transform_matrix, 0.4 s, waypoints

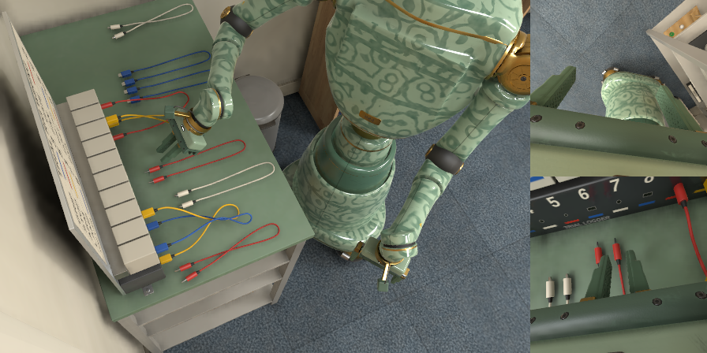R 484 -420 898, 58 -41 -70, -57 -82 1, 21. L 431 198 789, 0 0 -100, 0 -100 0, 110. Base. Camera 934 40 2041, -42 -16 -89, -50 87 8
right matrix: 0.580 -0.571 0.581 0.484 -0.398 -0.821 -0.410 -0.420 0.711 0.007 -0.703 0.898; gripper: 0.021
left matrix: 1.000 0.000 -0.001 0.431 0.000 -1.000 0.001 0.198 -0.001 -0.001 -1.000 0.789; gripper: 0.110
base: 0.000 0.000 0.000

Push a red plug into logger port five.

right matrix: 0.578 -0.570 0.584 0.485 -0.397 -0.822 -0.408 -0.415 0.712 0.004 -0.702 0.892
left matrix: 1.000 0.000 -0.001 0.431 0.000 -1.000 0.000 0.198 -0.001 0.000 -1.000 0.789
